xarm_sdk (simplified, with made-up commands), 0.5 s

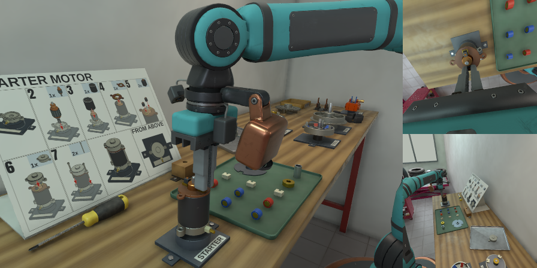R 530 428 130, 1 -1 -100, -29 -96 0, 7. Camera 387 825 339, 34 -90 -29, -93 -36 3
arm.set_servo_cartesian([529.7, 428.0, 130.2, 179.9, -0.6, -16.8])
arm.set_gripper_position(54)

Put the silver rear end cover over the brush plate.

arm.set_servo_cartesian([529.8, 427.6, 140.3, 179.9, -0.6, -16.8])
arm.set_gripper_position(100)
